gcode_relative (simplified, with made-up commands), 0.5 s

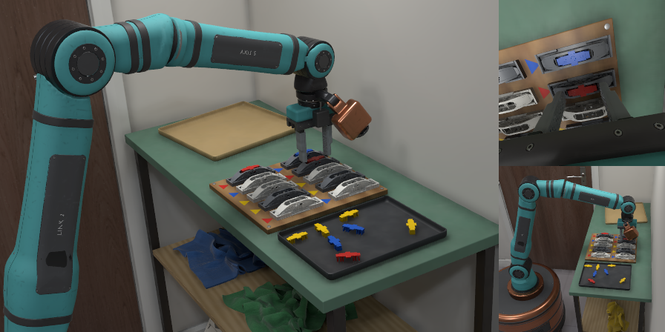R 762 139 53, 0 0 -100, 100 2 0, 53. Camera -30 -1305 761, 36 84 -40, 90 -43 -9

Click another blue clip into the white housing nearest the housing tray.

G91 G1 X-21.8 Y-77.9 Z16.9 A0.0 B0.0 C-17.4 S52.8
